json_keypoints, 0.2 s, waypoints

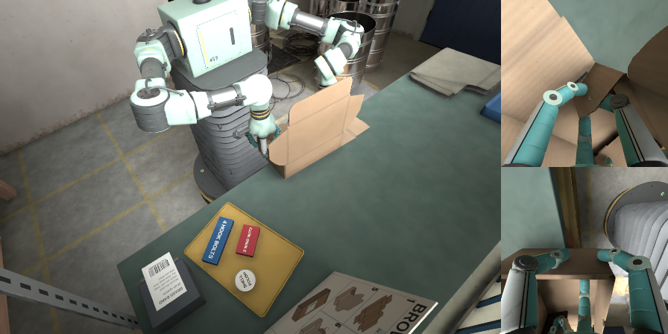R 449 -85 829, 1 2 -100, -83 56 0, 52, tips 0 -34 146, 27 16 145, -32 19 145. L 536 129 813, 28 -16 -95, 93 -19 31, 0, tips 0 7 146, 13 4 145, -4 -2 145. Base. Camera 954 -431 1503, -54 30 -78, 59 80 -10
{"right": {"points": [447.6, -87.4, 949.4, 478.5, -105.5, 829.3, 418.7, -64.6, 829.5], "thumb": [0.0, -34.0, 145.8], "index": [27.0, 15.5, 145.3], "middle": [-32.3, 19.0, 145.3]}, "left": {"points": [502.5, 148.1, 926.4, 545.9, 126.9, 816.1, 527.0, 130.8, 809.8], "thumb": [0.0, 6.7, 145.5], "index": [12.6, 4.0, 145.5], "middle": [-4.1, -1.8, 145.2]}, "base": [0.0, 0.0, 0.000]}

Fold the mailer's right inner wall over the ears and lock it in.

{"right": {"points": [455.2, -86.9, 940.2, 481.3, -103.5, 820.2, 430.0, -68.8, 820.3], "thumb": [0.0, -29.9, 144.9], "index": [23.2, 13.2, 144.6], "middle": [-26.0, 14.8, 144.7]}, "left": {"points": [505.5, 149.4, 916.0, 563.7, 123.0, 810.6, 510.7, 133.9, 793.8], "thumb": [0.0, -18.5, 127.5], "index": [-26.9, 16.0, 115.2], "middle": [26.6, 15.0, 116.0]}, "base": [0.1, 0.0, 0.000]}
